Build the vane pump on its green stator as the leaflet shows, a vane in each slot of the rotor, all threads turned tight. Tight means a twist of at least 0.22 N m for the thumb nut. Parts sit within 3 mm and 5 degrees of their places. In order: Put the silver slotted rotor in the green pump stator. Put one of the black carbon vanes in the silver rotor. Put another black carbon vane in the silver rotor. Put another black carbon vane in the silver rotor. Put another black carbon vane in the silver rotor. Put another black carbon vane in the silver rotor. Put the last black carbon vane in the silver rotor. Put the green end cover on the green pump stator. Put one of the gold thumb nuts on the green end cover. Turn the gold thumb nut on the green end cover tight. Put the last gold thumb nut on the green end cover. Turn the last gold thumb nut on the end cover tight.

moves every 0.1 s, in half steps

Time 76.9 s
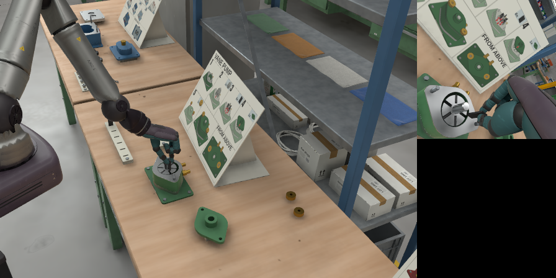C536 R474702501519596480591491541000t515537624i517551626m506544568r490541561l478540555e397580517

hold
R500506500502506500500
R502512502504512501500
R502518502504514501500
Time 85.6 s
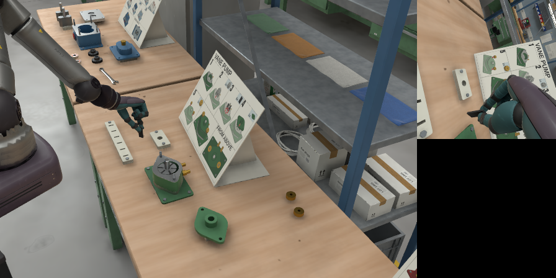C536 R447698538538591485553492584000t515539625i517554626m506543569r490541561l479540556e363582515

R564482426499550496500
R564482426499550496500
R564486426498550498500
R564490424498550498500
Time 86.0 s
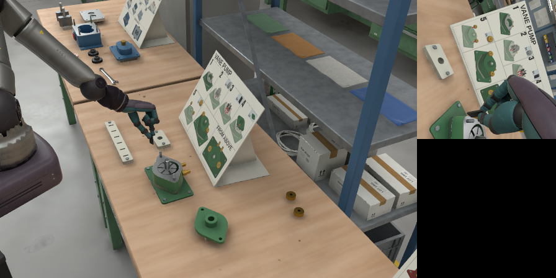C536 R458696525533591474575492566000t515539625i517554626m506543569r490541561l479540556e363584516

R564496426499550496500
R561506431499546496500
R548520445499536496500
R531538463498524498500
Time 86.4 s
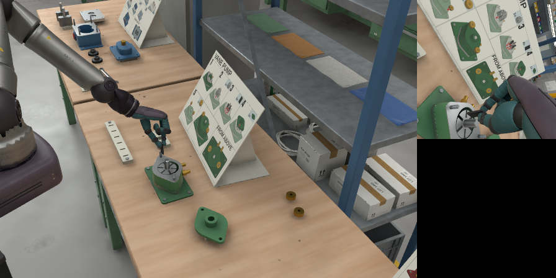C536 R467697515527590466588490546000t515539625i517554626m506543569r490541561l479540556e365591520

R516540478
R506528491
R501512496
hold
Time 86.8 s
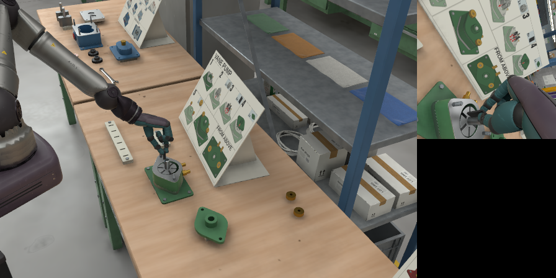C536 R468702513526590464590490543000t515539625i517554626m506543569r490541561l479540556e366598523

hold
hold
R501506496502504498500
R501512496504506499500
R499516496504506499500
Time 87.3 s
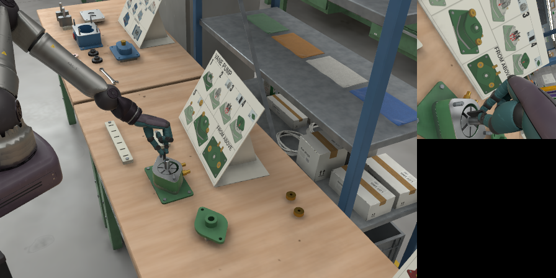C536 R468703513526590465591490541000t515539625i517554626m506543569r490541561l479540556e365599523

R499516496504504499500
R501516496
R501516496
R501518496
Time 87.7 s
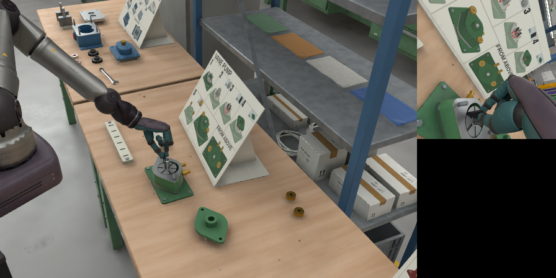C536 R468706513526590466591488539000t515539625i517554626m506543569r490541561l479540556e365602524

R501522494
R501526494
R501528496
R501520496
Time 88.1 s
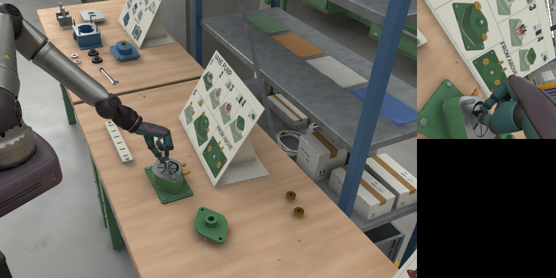C536 R468710513526590466591488539000t515539625i517554626m506543569r490541561l479540556e366606525

R500510498
hold
hold
hold
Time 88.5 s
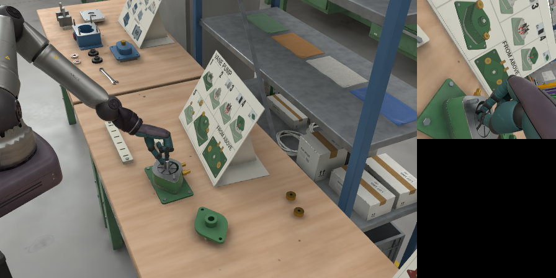C536 R468711513526590466591488539000t515539625i516554626m506543569r490541561l479540556e366607525

hold
Rt501503499i501497499
Rt501500500i500499500
Rt500498500i500502500
Rt500495500i499504500
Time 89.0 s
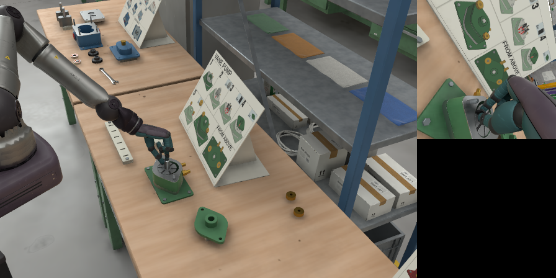C536 R468711513526590466591488539000t515539625i517555627m506543569r490541561l479540556e366607525

Rt500491500i498511500m500500501r500500501l500500501
Rt501491500i498514499m500500503r500500502l500500502
Rt501492500i499506498m500500504l500499503
Rt501494500i500500499m500500502r500500502
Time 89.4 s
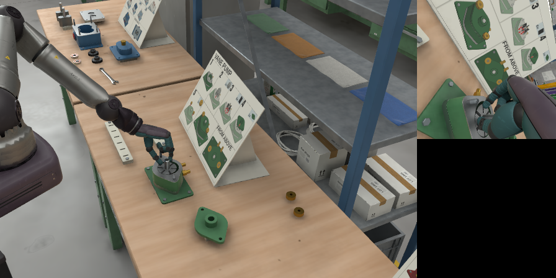C536 R468711513526590466591488539008t514531624i515565625m506543572r490541563l478540558e366607525

R500490498m500500502r500500502
R500470498t502496500i500498500r500500502l501500501
R500452498t501500501
R500442498t500504501
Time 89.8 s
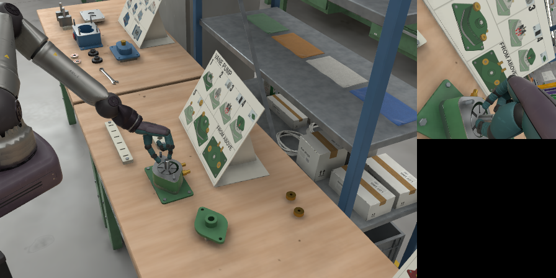C536 R468708513526590466591488539011t515527624i515562625m507543574r490541565l479539559e366604525

R501450496
Rt500503500
hold
hold
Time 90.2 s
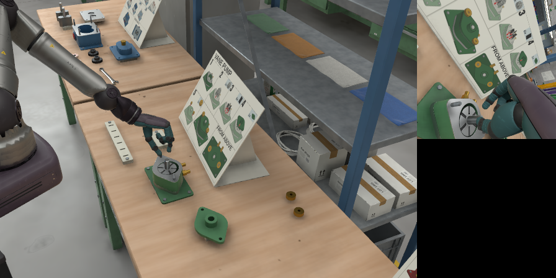C536 R468702513526590466591488539006t515531625i515562625m507543574r490541565l479539559e365598523

hold
hold
Rt499496501i500506502m499500505
Rt499483502i499520502m499504521
Rt500468501i505533501m498525543
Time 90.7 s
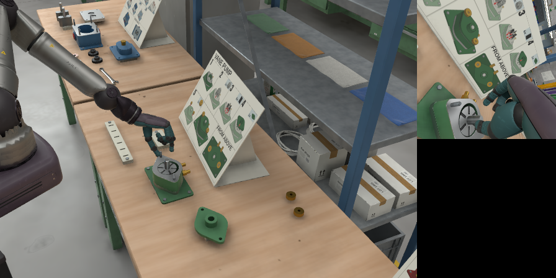C536 R468702513526590466591488539024t514521626i515576628m506544589r490541565l479539559e365598523

Rt500463498i505533498m498548543
Rt501473496i506523496m500557527
Ri505510497m502536507
Rm502518500
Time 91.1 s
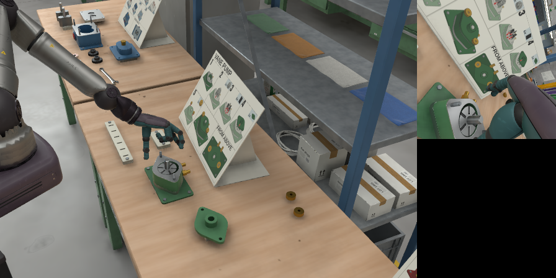C536 R468702513526590466591488539096t515489623i522603625m505602625r490541565l479539559e365598523

Ri502503499
Rt500504501i501500500m501497500
R506498487500494500500t500517501i501490500m500488500
R517498471500486502500m500488500
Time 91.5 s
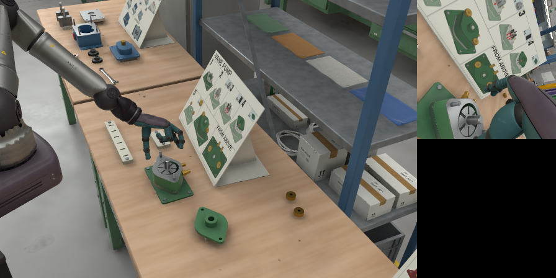C536 R468702512527590466591488541082t516499625i524595627m506597625r490541565l479539559e366598523

R531500449499476504500t499512500i500492499m500488500
R545500431499466506500t499512500i500492499m500488500
R551500418499458506500t500507500i500489500m500488500e674438480
R554500412499452508500t500506500i500490500m500495500e682450469
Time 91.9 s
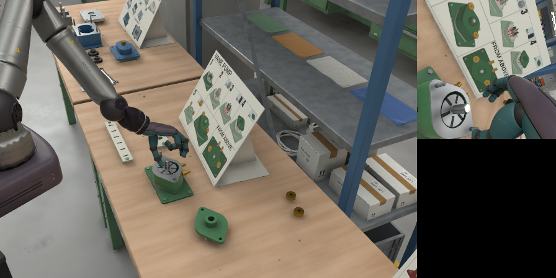C536 R476702501531590470581491558056t515512624i524583626m506582625r490541565l479539559e386588522

R554500410501450508500t500503500i500495500m500496500e680468460
R555502408501450508500i499500500
R553504408501450508500t500499500i500499500m500499500
R555506406501450508500t500502500i500498500m500499500
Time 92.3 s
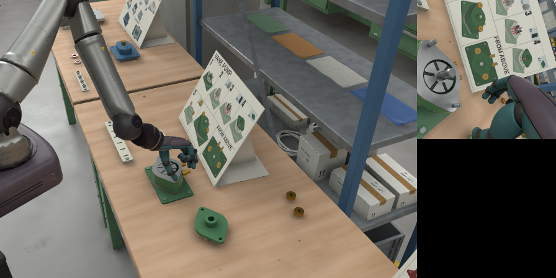C536 R485702487534591479562495578052t515513624i524580626m506580625r490541565l479539559e415585515

R555508406500450510500t500501500i500499500
R557508404498452510500
R558510402499452508500e624542430
R557512404499452508500
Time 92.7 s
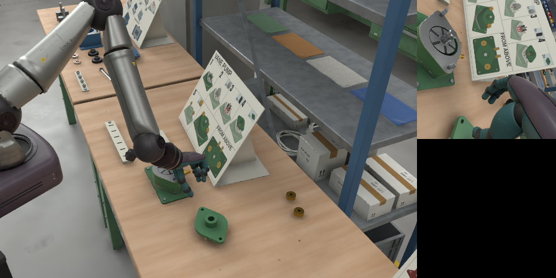C536 R495704472535593488538498592050t515514624i523579626m506579625r490541565l479539559e437589503

R555512406499452508500
R554512410499452508500
R542520424499462506500
R528530446499472506500
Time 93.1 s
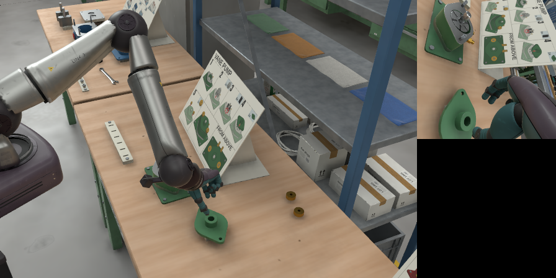C536 R503707459533594496514500599050t515514624i523579626m506579625r490541565l479539559e453597491

R513530470
R506520487
hold
hold
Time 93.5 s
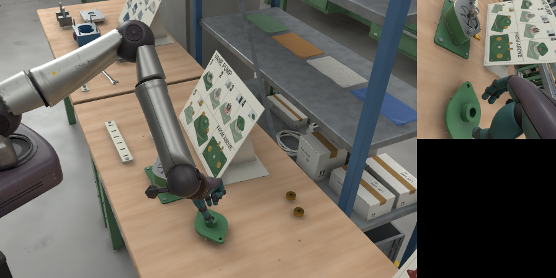C536 R504710457532595497509500600050t515514624i523579626m506579625r490541565l479539559e457602487

hold
R498516500
R498532500
R498546500
R500544500e511540498
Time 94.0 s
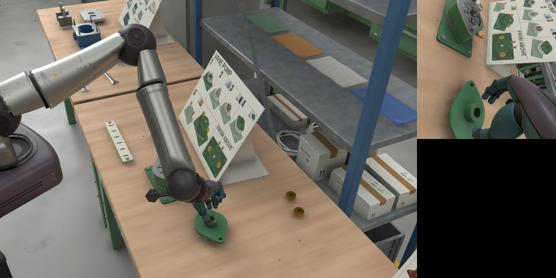C536 R504713457532595497509500600050t515514624i523579626m506579625r490541565l479539559e459605487

R500532498500500498500
hold
hold
R498500500
